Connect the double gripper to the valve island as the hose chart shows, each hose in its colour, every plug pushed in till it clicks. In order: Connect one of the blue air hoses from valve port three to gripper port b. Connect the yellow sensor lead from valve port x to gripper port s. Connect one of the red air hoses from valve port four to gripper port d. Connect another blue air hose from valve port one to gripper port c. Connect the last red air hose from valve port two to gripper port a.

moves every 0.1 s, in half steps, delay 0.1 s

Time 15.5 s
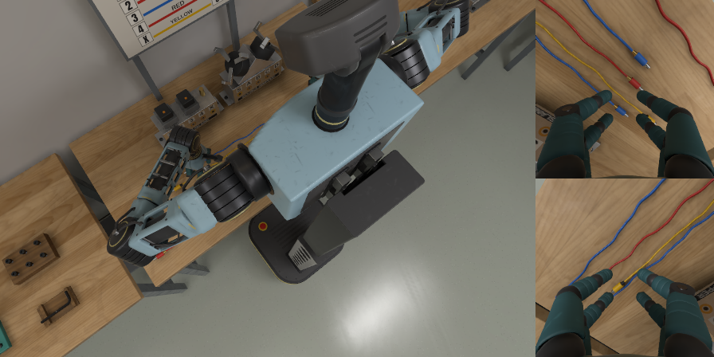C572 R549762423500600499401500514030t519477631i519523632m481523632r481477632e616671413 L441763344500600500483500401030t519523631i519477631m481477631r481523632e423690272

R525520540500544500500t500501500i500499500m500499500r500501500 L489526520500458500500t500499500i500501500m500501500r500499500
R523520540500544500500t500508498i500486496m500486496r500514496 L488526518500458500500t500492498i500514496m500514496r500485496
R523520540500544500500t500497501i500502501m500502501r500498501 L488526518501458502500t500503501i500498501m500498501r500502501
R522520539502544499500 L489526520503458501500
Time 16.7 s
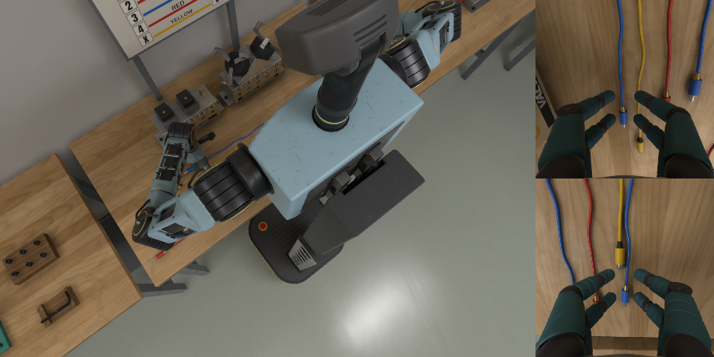C572 R560776444500600499439501579024t519480631i519520631m481520631r481480631e613676413 L435777355500600499555499417024t519520631i519480631m481480631r481520631e430702281

R500502500502502499500
L499500498500500500500
hold
R501498497500500500500
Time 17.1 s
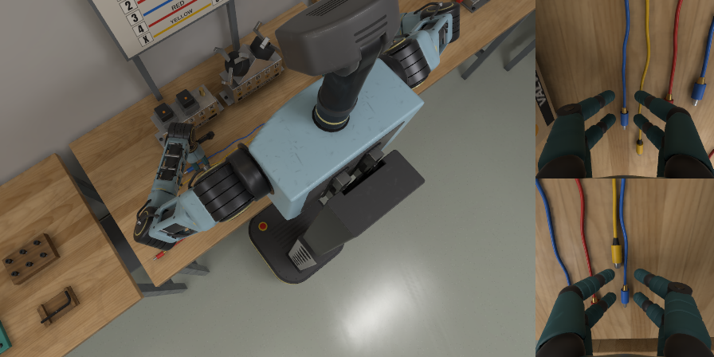C572 R560777445500600500442500581024t519480631i519520631m481520631r481480631e613677413 L435777355500600500558500418024t519520631i519480631m481480631r481520631e431703281

L501498497
hold
R501500497 L500500496
R505508502500502500500 L493508494
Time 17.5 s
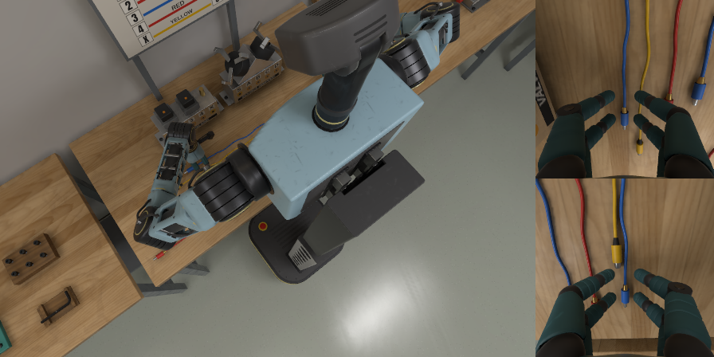C572 R560777445500600500442500581024t519480631i519520631m481520631r481480631e613677413 L435777355500600500558500418024t519520631i519480631m481480631r481520631e431703281

R509518507 L486520493
R513530510500504500500 L481532490500498500500
R514536509 L481538490
R509532505 L486532493
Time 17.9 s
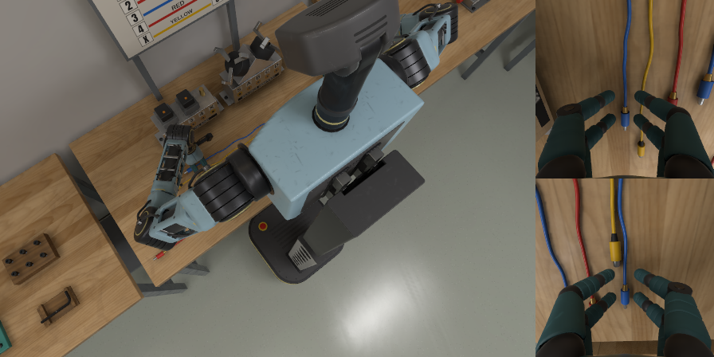C572 R562780446500600500443500582024t519480631i519520631m481520631r481480631e612678413 L433780355500600500558500418024t519520631i519480631m481480631r481520631e431703281

R507522501 L494522496
L499512496
hold
R501508497i500501500
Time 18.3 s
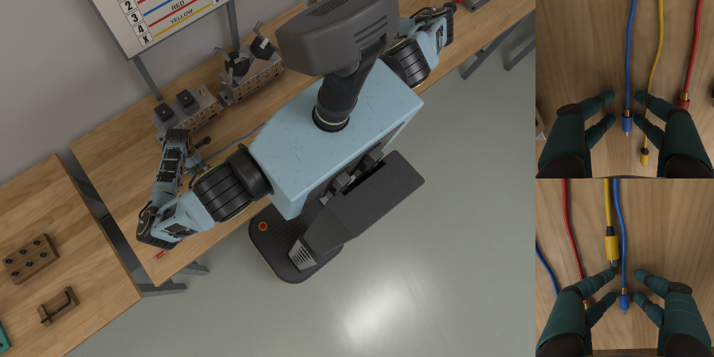C572 R563784447500600500443500582024t519480631i519520631m481520631r481480631e610681412 L431784354500600500558500419024t519520631i519480631m481480631r481520631e432704282

Rt500509500i500490500m500490500r500509500 Lt500491500i500510500m500510500r500490500
Rt500514495i500479492m500479492r500521492 Lt500486495i500521492m500521492r500479492
Rt500528486i500460476m500460476r500540476 Lt500472486i500540476m500540476r500460476
Rt500535476i500454458m500453458r500547458 Lt500466476i500546458m500547458r500454458
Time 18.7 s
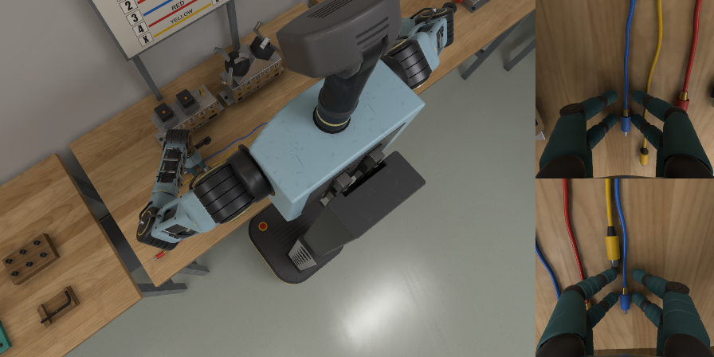C572 R563784447500600500443500582018t519482631i519517631m481518631r481483631e610681412 L431784354500600500558500419019t519517631i519482631m481482631r481517631e432704282

Rt500529479i500461464 Lt500471480i500539465m500545460
Rt500528480i500463466m500455460r500545460 Lr500455460
hold
Li500537466
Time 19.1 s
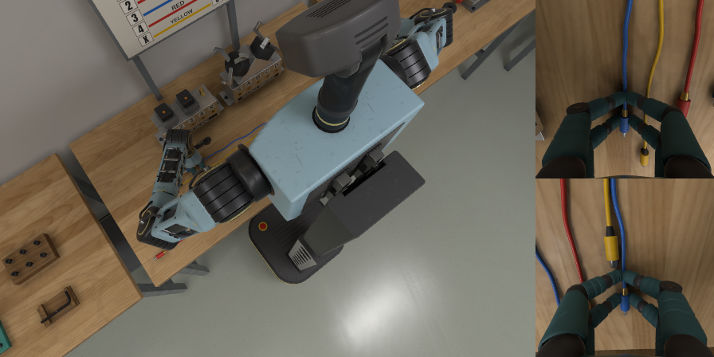C572 R563785447500600500443500582000t519491627i519504626m481512629r481489629e610681412 L431785354500600500558500419000t519508627i519495626m481488629r481511629e432704282

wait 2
R499496498500496500500 L502494499502504499500
R496486495500492500500 L503484501502508499500
R489468494500484500500 L501468504500516500500r500456460
R483452490501476502500 L501454504500524500500
R473442485500466500500 L505444507500532500500
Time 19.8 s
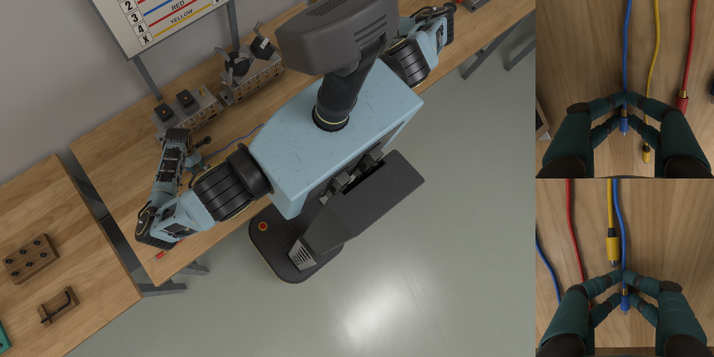C572 R562784447501600500441500581000t519491627i519504626m481512629r481489629e611680413 L431783354500600500556500417000t519508627i519495626m481488629r481511629e431703281

R461440483500460500500 L506440510500538500500t500473481
R451440481500458500500 L506442515500540500500m500545460
R447444480498456501500e490488513 L505444517500542500500
R444450477498456501500 L507452519500542500500
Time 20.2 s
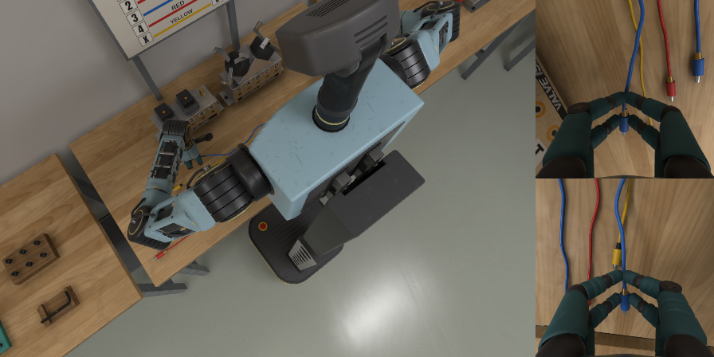C572 R556772444500600501423500564000t519491627i519504626m481512629r481489629e612676413 L432772356500600500535500406000t519506626i519495626m481488629r481511629e428700282

R440458474500456500500 L510460520500542500500
R439470471500456500500 L510470520500542500500
R436482470500454500500 L512482519498542501500
R431492467500454500500 L512492519500542500500
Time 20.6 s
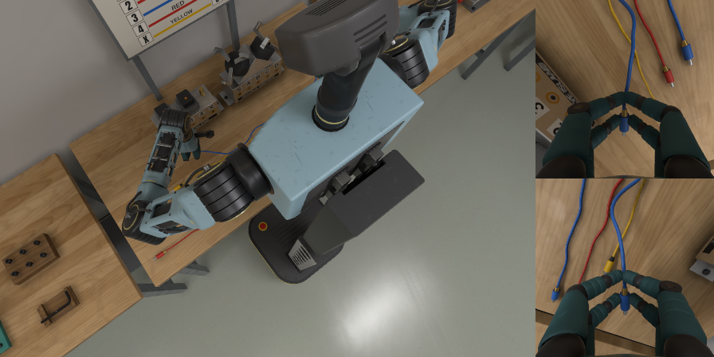C572 R547765441500600500410500543000t519491627i519504626m481512629r481489629e610676415 L433765360499600500512500401000t519506626i519496626m481488629r481511629e426698285

R430498466500456500500 L513498521500542500500
R428500466500456500500 L513500521500542500500
R428500466500456500500 L513500521500544500500
R430500466500456500500 L512500519500544500500
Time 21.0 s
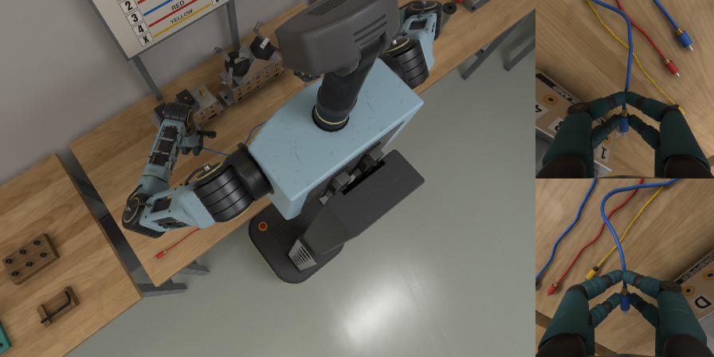C572 R534764435500600500401500517000t519491627i519504626m481512629r481489629e602681418 L435764364499600500486500401000t519506626i519496626m481488629r481511629e425698289

R430500466501456502500 L512500519501542502500
R429500464501454502500 L514500520501542502500
R429500464501454502500 L514502520501542502500
R431502467502456499500 L513504521500542500500
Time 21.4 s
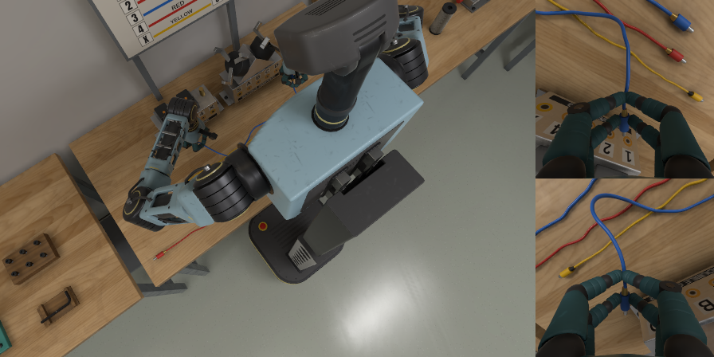C572 R520764429500600500401500485000t519491628i519504626m481512629r481489629e593686419 L437764368499600500457500410000t519506626i519496626m481488629r481511629e425698293

R432508469502456499500e434516507 L513508521502542499500
R435516472501456502500 L508516520502542499500e500496528
R440526474501458502500 L506526521500540500500
R450532483501464502500 L502532521500534500500
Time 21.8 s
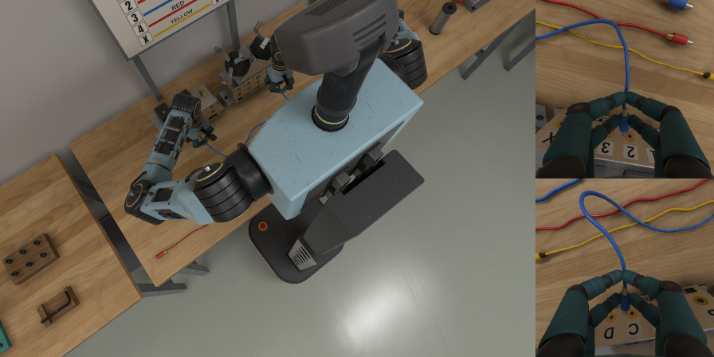C572 R507766423500600501409500458000t519491627i519504626m481512629r481489629e581689420 L439766372499600501435500424000t519506626i519495626m481488629r481511629e426698297

R460532492501472502500 L499532520500526500500
R474526500501482502500 L496526517503518501500
R484518504 L496518512
L498510505
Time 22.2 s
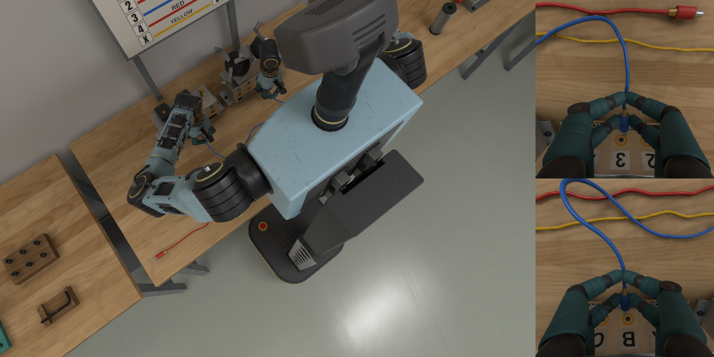C572 R499771422499600501419500442000t519491627i519504626m481512629r481489629e573692419 L439771376499600501422500437000t519506626i519495626m481488629r481511629e427698302

R498504501500500500500 L499504503500500500500
R500500500 L500500500
hold
hold
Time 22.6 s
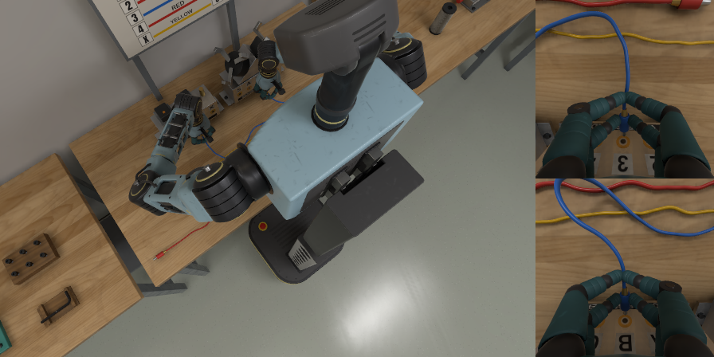C572 R498773422499600501419500441000t519491628i519504626m481512629r481489629e571693419 L438773377499600501421500438000t519506626i519495626m481488629r481511629e428699303

hold
R497498508 L496498506
R491498514503502501500 L491498514500502500500
R486498519 L488496518
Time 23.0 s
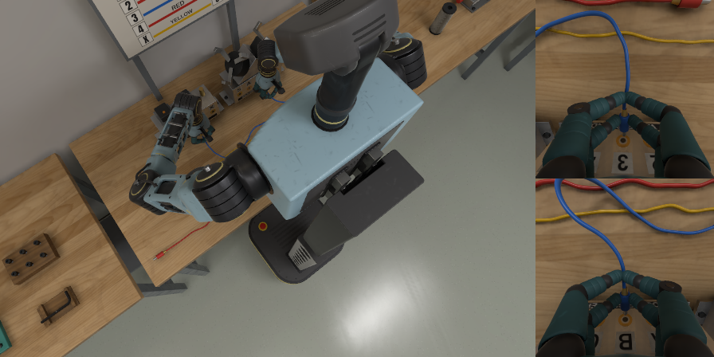C572 R498773423499600501419500441000t519491628i519503626m481512629r481489629e571693419 L438773378499600501421500438000t519506626i519495627m481488629r481511629e428699303

R488500518 L487498516
R489500515 L489498515
R490498513 L491498514r500456460
R487498516i500465467 L489498515
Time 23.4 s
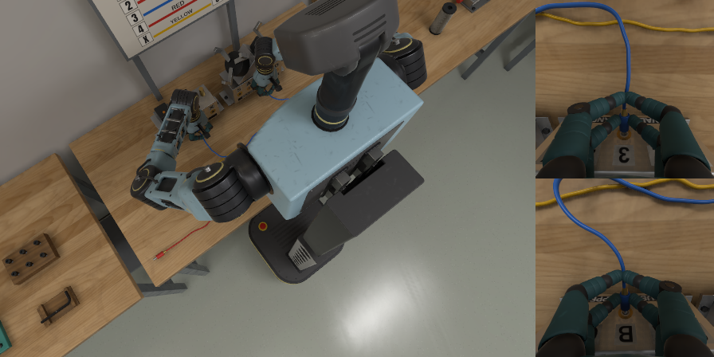C572 R496773426499600502419500441000t519491628i519503626m481512629r481488629e568693418 L436773381500600501421500439000t519506626i519495627m481488629r481511629e428698306

R487500520 L486500519
R487502520 L485500521
R485498521 L485500521
R485500521501500502500 L484500519
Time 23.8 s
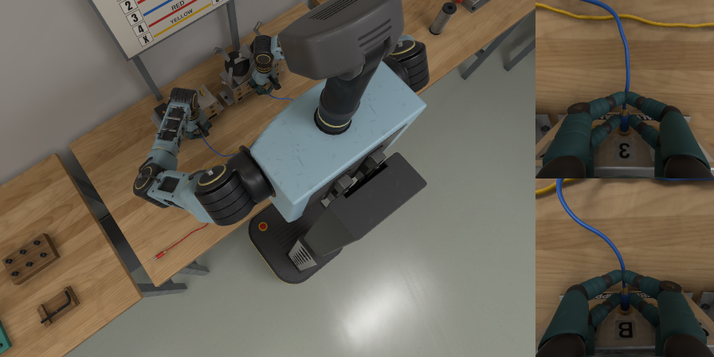C572 R495773427499600501419500441000t519491628i519503626m481512629r481488629e566693418 L435772382500600500421500439000t519505626i519495627m481488629r481511629e429698309

R484502524 L483502522
Li500537465
R487502516 L486502519
R496500506 L495500504
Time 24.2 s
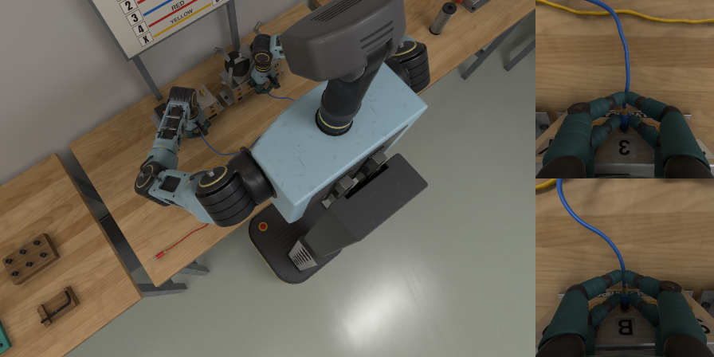C572 R494773428499600501419500441000t519491628i519503626m481511629r481488629e565693418 L434773383500600500421500439000t519506626i519495627m481488629r481511629e429698310

R502500499 L503500497
R503500497 L503500497
L503500497
hold
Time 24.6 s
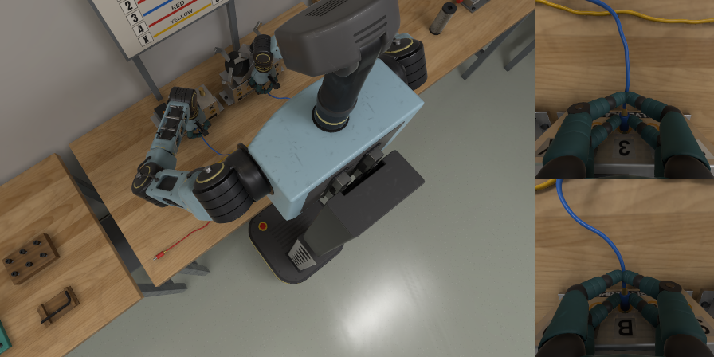C572 R494773428499600502419500441000t519491628i519503626m481511629r481488629e567693418 L434773383499600501421500439000t519506626i519495627m481488629r481511629e429698309

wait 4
L503500497
hold
hold
R500498500t500526483i500468472m500458466r500542465 L501500497t500477484i500534470m500542465r500459465
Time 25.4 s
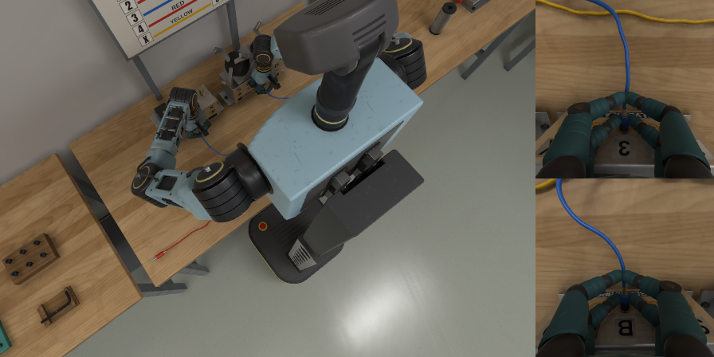C572 R494773428499600502419500441000t519491628i519503626m481511629r481488629e567693418 L434773383499600501421500439000t519506626i519495627m481488629r481511629e428698308

Rt500513494i500484490m500474485r500527485 Lt500491495i500518488m500526485r500474485
Rt500495502i500507503m500499499r500502499 Lt500508503i500494502m500502499r500499499
Rt500488503i500517505m500509502r500491502 Lt500515504i500484504m500491502r500510502
R500500500t500487503i500519505m500510502r500490502 Lt500516505i500481505m500490502r500510502
R502498499i500516504m500510502r500490502 Lt500510503i500485504m500490502r500510502
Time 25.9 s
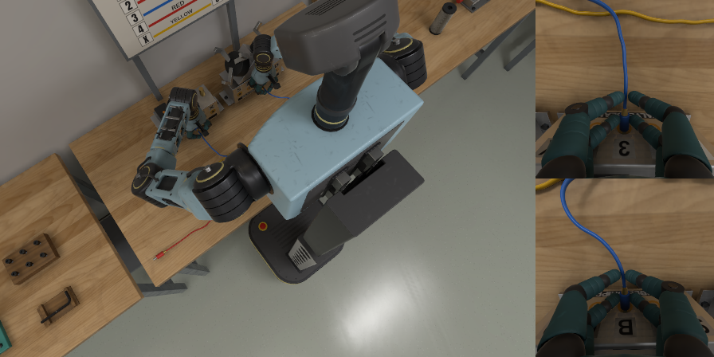C572 R494773428498600502419500441011t519484630i519512629m481516630r481485630e567693418 L434773383499600501421500439011t519515629i519488629m481485630r481515630e428698308

R505492496500502500500t500497501i500506502m500504501r500496501 L502492495500498500500t500503501i500494501m500495501r500505501
R510482494499506498500i500501500 L504480490500494500500i500499500m500499500r500501500
R518470491497514499500t500501500i500499500m500499500r500501500 L503468481500486500500i500501500m500501500r500499500
R524460490497520499500 L505460474499478498500
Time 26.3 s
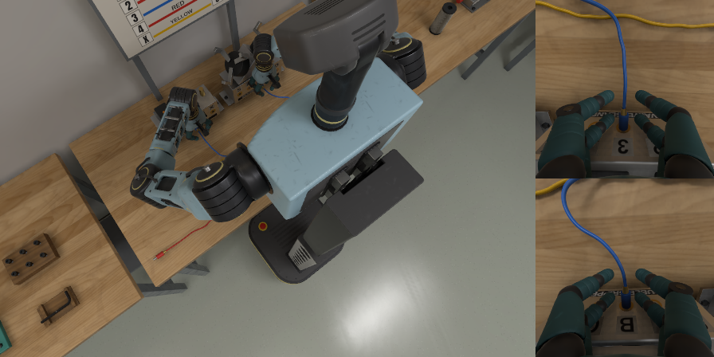C572 R495771428499600501418500443027t519479631i519522631m481522631r481478632e568692419 L435771382499600501422500437026t519521631i519479631m481478631r481522631e428698307

R535458490497528499500 L501460465497470499500
R542464492497536499500 L499466460497464499500m500501500
R549474493499540498500 L497476454497460499500
R552484496499544498500 L494482453500458500500
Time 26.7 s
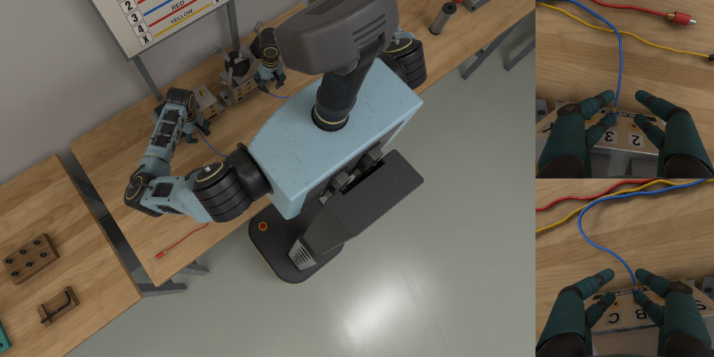C572 R500765426499600500410500456026t519479631i519521631m481521631r481479632e574690420 L435765377500600500433500426026t519521631i519479631m481479631r481521631e426697301

R555492497499544498500 L493492451500456500500
R553498498500544500500 L490498452500456500500
R552504501500544500500 L488506453499454498500
R553510503500544500500e542490496 L488510453499454498500
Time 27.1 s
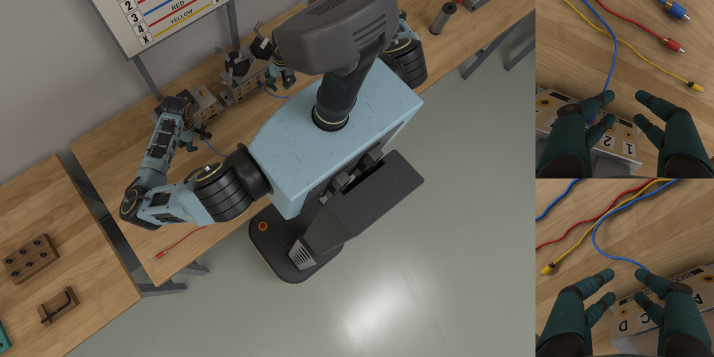C572 R510763426500600500401500486026t519479631i519521631m481521631r481479632e584689420 L433763367500600500459500409026t519521631i519479631m481479631r481521631e424696293

R553512503498544501500 L488512455500456500500
R553514503498544501500 L488512455500456500500
R553512503500546500500 L487512456500456500500
R553514503500546500500 L486514454500454500500
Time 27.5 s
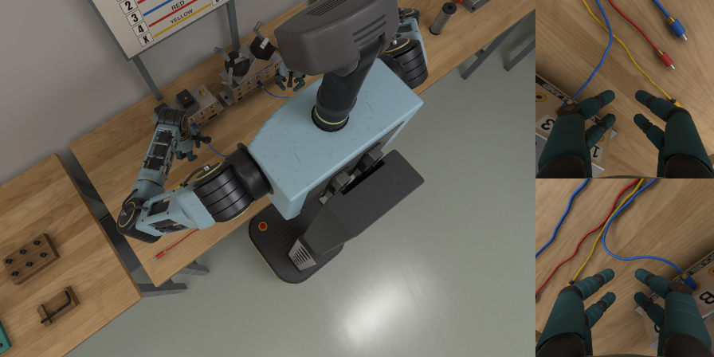C572 R520765427499600500401499514026t519479631i519521631m481521631r481479632e592687419 L431765359500600500486500401026t519521631i519479631m481479631r481521631e424696285

R553514503499544498500 L488514453500456500500
R551514503499544498500 L488514453500456500500
R551512503500544500500 L487512456500456500500e497486467
R551512503500544500500 L487514456500454500500e496484469
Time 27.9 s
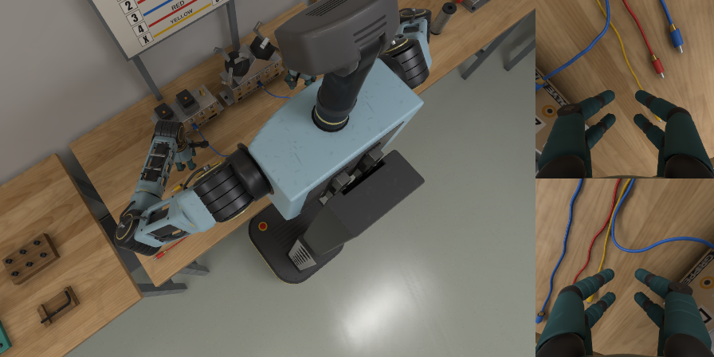C572 R529768428500600500409500541026t519479631i519521631m481521631r481479632e599686417 L428768351500600501514501401026t519521631i519479631m481479631r481521631e424694278

R553514503500544500500 L487514456500454500500
R551518503500544500500 L488518455500456500500
R550526501500544500500 L489524457500458500500
R546532501500542500500 L490532459500460500500
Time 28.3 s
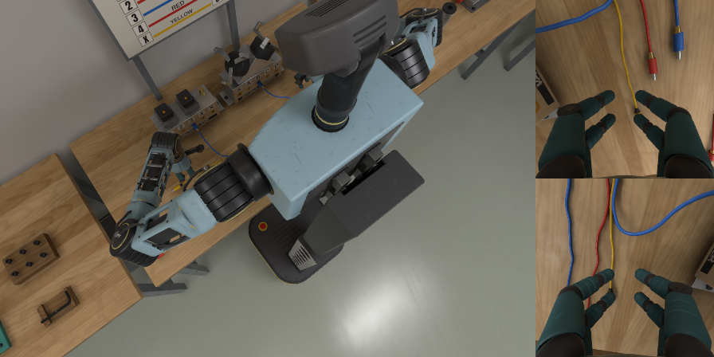C572 R538771429500600500423500564026t519479631i519521631m481521631r481479632e605683415 L426771344500600501541501409026t519521631i519479631m481479631r481521631e424691272

R539532501500534500500 L490534465500466500500
R529528501500526500500 L494530474500474500500
R520520501 L496520484500484500500
R511510500500508500500 L499510492500492500500
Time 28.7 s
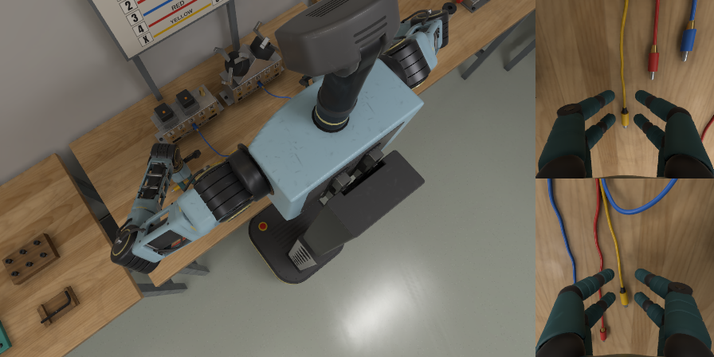C572 R544776429500600500438500579026t519479631i519521631m481521631r481479632e609683413 L424776338500600500558500419026t519521631i519479631m481479631r481521631e425691268

hold
hold
hold
R510506503502492499500 L495508493500498500500
R517516506502484499500 L487518490500496500500
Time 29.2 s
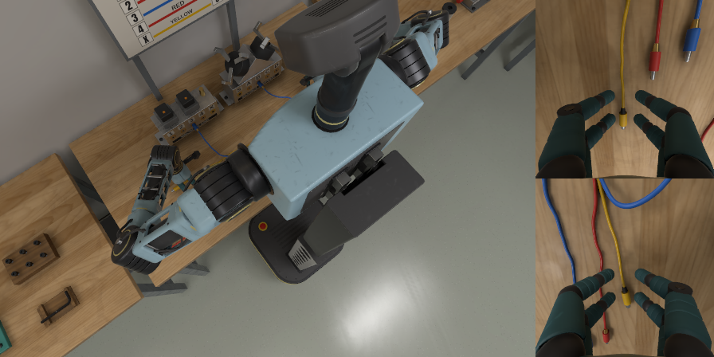C572 R545777429500600500440500580026t519479631i519521631m481521631r481479632e609683412 L424777338500600500560500420026t519521631i519479631m481479631r481521631e425691267

R521528509500480500500 L482530488500496500500
R521534509500482500500 L482534488500496500500
R516534507500488500500 L487532490
R509528501 L493524494
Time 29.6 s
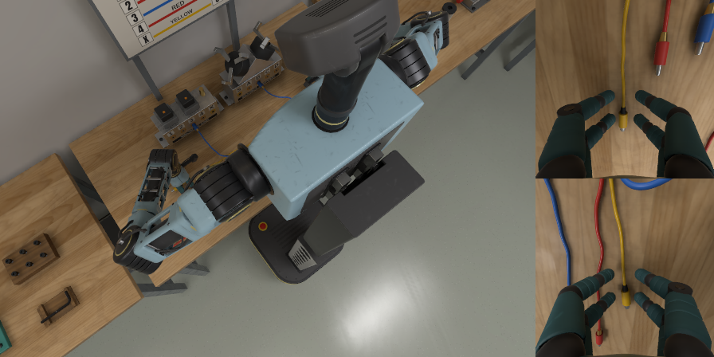C572 R548781431500600500432500573026t519479631i519521631m481521631r481479632e609684412 L422782336500600500562500421026t519521631i519479631m481479631r481521631e426692268

R502516499 L499514496
R501508497r500501500
Rt500506500i500494500m500494500r500506500 Lt500494500i500505500m500506500r500494500
Rt500507498i500489497m500489497r500511497 Lt500490500i500510500m500510500r500490500
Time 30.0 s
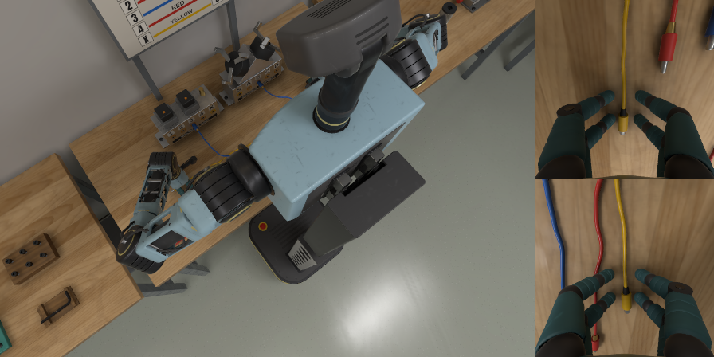C572 R549784431500600500430500572026t519479631i519521631m481521631r481479631e608685412 L421784335500600500562500422026t519521631i519479631m481479631r481520631e427693268

Rt500522491i500467484m500467484r500533484 Lt500485494i500523491m500522491r500478491
Rt500532480i500453464m500454465r500548464 Lt500472485i500541474m500540474r500460474
Rt500530479i500458462m500456461r500546460 Lt500466476i500546457m500547457r500453457
Rt500528481i500463466m500456461 Lt500471479i500540462m500546458
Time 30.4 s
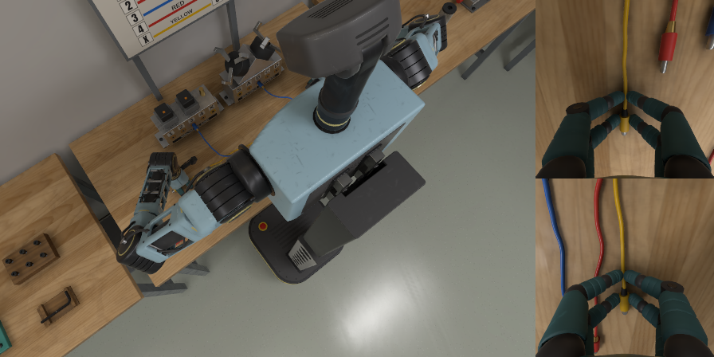C572 R549785431500600500430500572000t519491627i519506626m481511629r481487629e608685412 L421785335500600500562500422000t519509628i519493628m481488630r481512630e427693268

Ri500465468 Lt500472480i500539463m500545459
hold
Li500538464
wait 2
R497496499500496500500 L501496502500504500500
R495484498500492500500 L504484505500510500500
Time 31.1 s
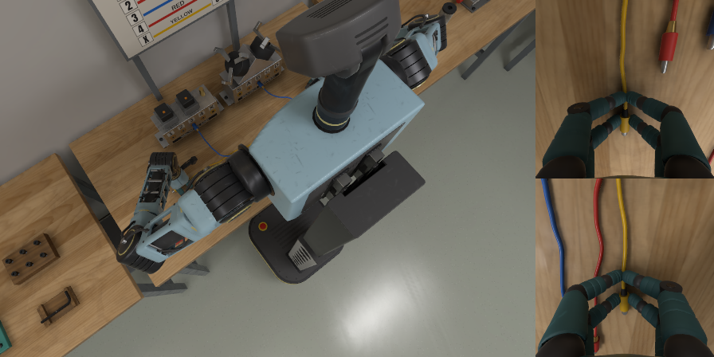C572 R549785431500600500430500572000t519491627i519504626m481511629r481488629e608685412 L421785335500600500562500422000t519508627i519495627m481489629r481512629e427693268

R488464496500484500500 L506464510500518500500
R480444493501476502500 L512444514500526500500
R470426489500468500500 L518426523500534500500
R462416485500464500500 L521416530500540500500
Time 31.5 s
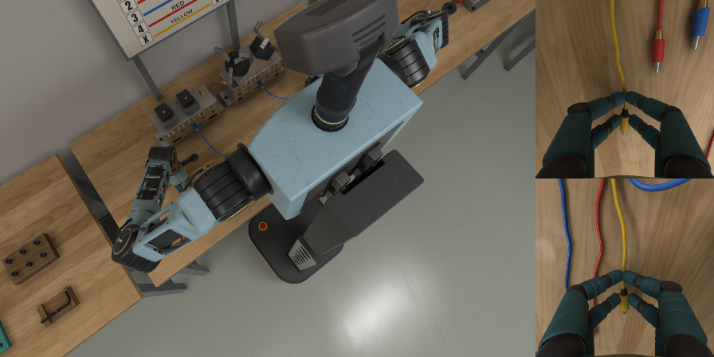C572 R546778431500600501423500563000t519491627i519504626m481511628r481488629e609683412 L422778337500600500552500415000t519508627i519495627m481489629r481512629e425691268

R453412484500460500500 L524412538500544500500
R446412483500458500500 L526410543500546500500
R439414481500458500500e474492521 L531414550500548500500
R431420478499458498500e462500524 L535420555500548500500
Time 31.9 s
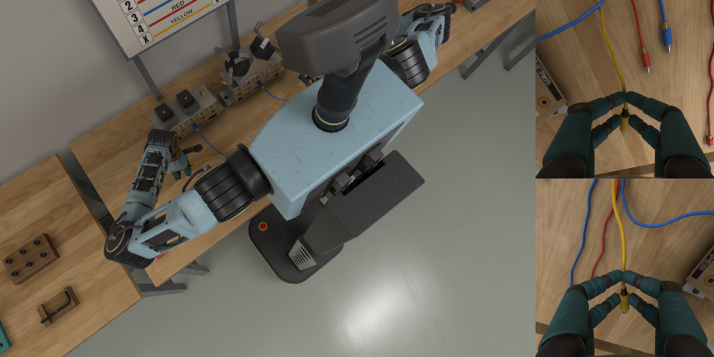C572 R539764429500600501411499546000t519491627i519504626m481511628r481488629e608680414 L425764343499600500531500405000t519508627i519495627m481489629r481512629e422688270

R421430474499458498500 L541430563500548500500
R412438473500458500500 L546438572500548500500
R405446471500458500500 L550446577500546500500
R399448469500458500500 L551450579500546500500
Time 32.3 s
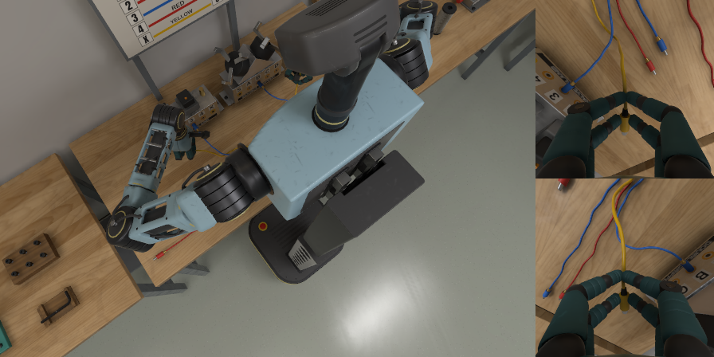C572 R523750424500600501402500518000t519491627i519504625m481511628r481488629e600681419 L433750356499600500498500400000t519508627i519495627m481489629r481512629e421690279

R399452469500460500500 L551452579500546500500
R403458468500460500500 L551458579500548500500
R409476466500458500500 L552476572500546500500
R417500464501458502500i500465468 L551498563500546500500
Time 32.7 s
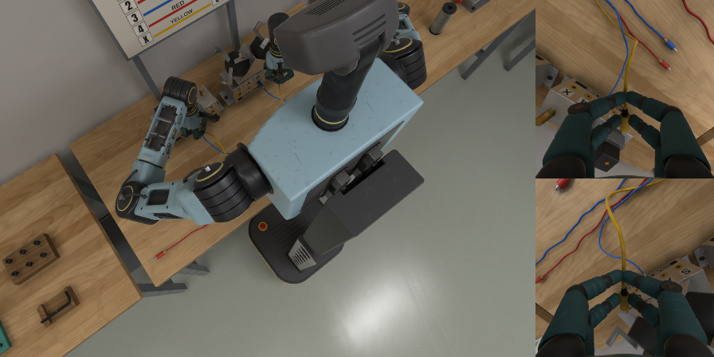C572 R505742419500600501400501492000t519491627i519504625m481511628r481488629e584685422 L442742371499600500469500405000t519508627i519495627m481489629r481512629e422694295

R428530464501458502500 L549530553503546501500
R438554463501460502500 L548554545503546501500
R445570464501460502500 L545572538502546499500
R451578468501462502500 L540578536502544499500
